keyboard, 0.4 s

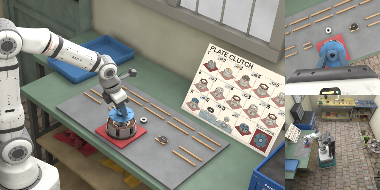R -30 1054 1353, 26 95 16, 51 0 -86, 38. Base. Camera 1176, 3 59 81, 100 -5 0

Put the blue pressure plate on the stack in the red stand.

> f5 x37
